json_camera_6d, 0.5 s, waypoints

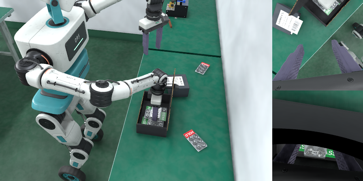R 102 119 1229, 0 70 72, -18 70 -69, 67. L 76 -202 1124, 1 69 72, -78 45 -43, 67. Base. Camera 1004, 0 -70 -72
{"right": {"position": [0.102, 0.119, 1.229], "rotation": [0.983, 0.130, -0.126, -0.182, 0.703, -0.687], "gripper": 0.067}, "left": {"position": [0.076, -0.202, 1.124], "rotation": [0.627, 0.559, -0.543, -0.779, 0.454, -0.432], "gripper": 0.067}, "base": [0.000, 0.000, 0.000]}

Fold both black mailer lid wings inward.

{"right": {"position": [0.099, 0.066, 1.169], "rotation": [0.986, 0.116, -0.117, -0.165, 0.706, -0.689], "gripper": 0.032}, "left": {"position": [0.127, -0.162, 1.142], "rotation": [0.304, 0.684, -0.663, -0.953, 0.223, -0.206], "gripper": 0.028}, "base": [0.000, 0.000, 0.000]}
